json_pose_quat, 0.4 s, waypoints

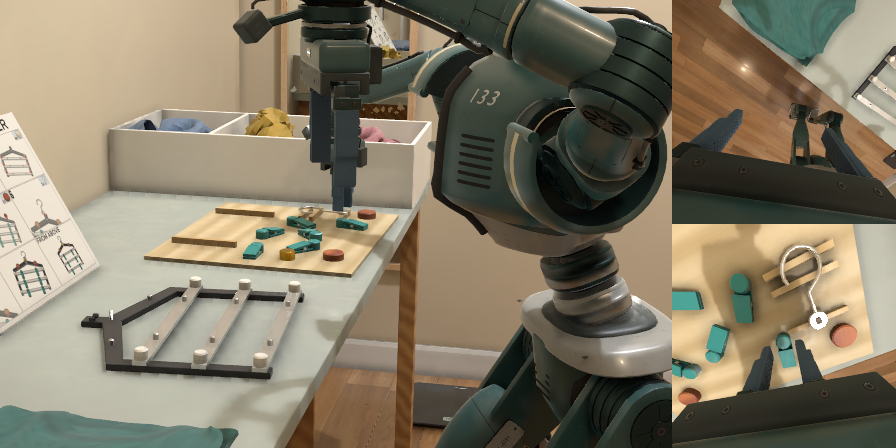R 137 -701 56, 0 0 -100, -59 -81 0, 32. L 371 330 346, 0 0 -100, 0 -100 0, 110. Base. Camera 585 1377 556, -20 -95 -25, -98 20 2
{"right": {"position": [0.137, -0.701, 0.056], "rotation": [0.001, -0.950, 0.312, 0.001], "gripper": 0.032}, "left": {"position": [0.371, 0.330, 0.346], "rotation": [0.000, 1.000, 0.000, 0.000], "gripper": 0.110}, "base": [0.000, 0.000, 0.000]}

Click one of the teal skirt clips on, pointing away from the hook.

{"right": {"position": [0.137, -0.701, 0.028]}}
